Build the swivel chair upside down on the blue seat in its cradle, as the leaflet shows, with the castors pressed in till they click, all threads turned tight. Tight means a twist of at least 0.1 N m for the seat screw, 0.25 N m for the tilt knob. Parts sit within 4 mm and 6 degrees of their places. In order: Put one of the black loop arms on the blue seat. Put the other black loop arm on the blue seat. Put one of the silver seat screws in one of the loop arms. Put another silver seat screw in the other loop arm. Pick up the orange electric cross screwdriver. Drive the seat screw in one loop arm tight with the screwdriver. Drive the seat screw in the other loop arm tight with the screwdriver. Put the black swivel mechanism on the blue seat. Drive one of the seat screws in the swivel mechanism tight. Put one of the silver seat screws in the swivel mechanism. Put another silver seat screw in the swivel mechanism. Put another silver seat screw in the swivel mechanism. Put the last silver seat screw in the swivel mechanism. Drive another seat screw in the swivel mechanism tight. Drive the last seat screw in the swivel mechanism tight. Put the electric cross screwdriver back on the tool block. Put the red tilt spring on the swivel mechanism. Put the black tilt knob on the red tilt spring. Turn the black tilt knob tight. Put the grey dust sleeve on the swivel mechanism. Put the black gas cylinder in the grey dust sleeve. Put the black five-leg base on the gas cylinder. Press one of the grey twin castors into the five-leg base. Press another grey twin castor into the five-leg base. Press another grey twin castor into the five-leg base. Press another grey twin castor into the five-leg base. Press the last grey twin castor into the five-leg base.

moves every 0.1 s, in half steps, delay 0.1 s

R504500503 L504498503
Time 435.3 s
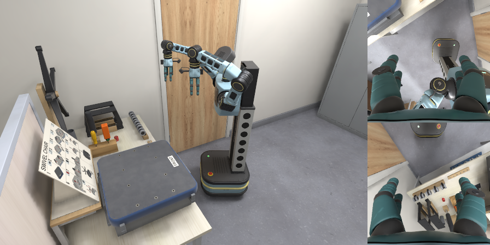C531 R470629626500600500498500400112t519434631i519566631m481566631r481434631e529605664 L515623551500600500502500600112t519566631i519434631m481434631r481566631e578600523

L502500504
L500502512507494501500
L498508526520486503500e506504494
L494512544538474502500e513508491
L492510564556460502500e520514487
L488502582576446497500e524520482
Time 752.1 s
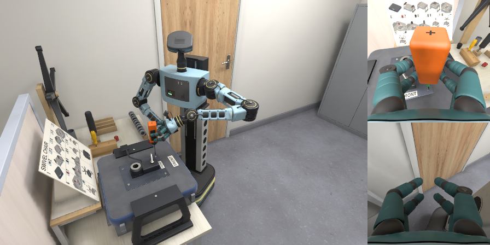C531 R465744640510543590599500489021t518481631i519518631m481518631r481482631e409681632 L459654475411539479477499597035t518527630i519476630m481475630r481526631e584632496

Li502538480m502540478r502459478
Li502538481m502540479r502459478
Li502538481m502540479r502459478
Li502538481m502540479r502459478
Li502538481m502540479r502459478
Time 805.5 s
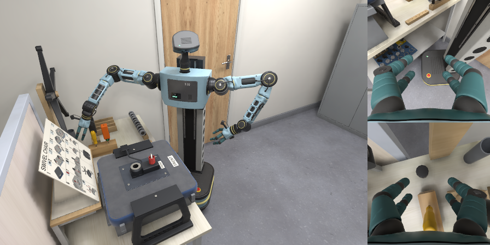C531 R321702541457590488472499596072t518456631i519544631m481544631r481456631e376619608 L549707539425560527534500594059t519538631i519463631m481463631r481537631e623609548

R460586469503456489500
R471572477501464490500
R480558484502472492500
R486540492502480495500
R493524495
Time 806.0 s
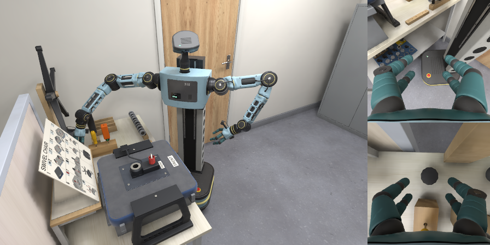C531 R315717536469593481449500586072t518456631i519544631m481544631r481456631e375630599 L549707539425560527534500594059t519538631i519463631m481463631r481537631e623609548

R496512497500494500500
hold
hold
hold
hold
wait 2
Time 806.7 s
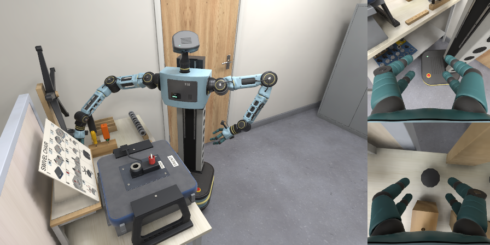C531 R314719535469593480447500585072t518456631i519544631m481544631r481456631e375631598 L549707539425560527534500594059t519538631i519463631m481463631r481537631e623609548

hold
hold
R503496501
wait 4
R493518499
R483536498
R479550495
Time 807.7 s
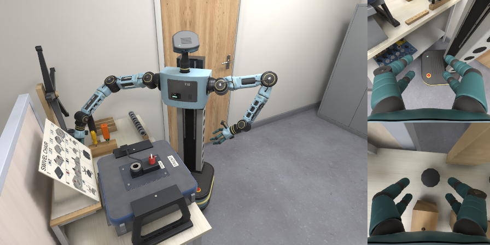C531 R314720535469593480447501585072t518456631i519544631m481544631r481456631e375633596 L549707539425560527534500594059t519538631i519463631m481463631r481537631e623609548

R481552494
R485548494501500502500
R488540495
R491534496
R494528497
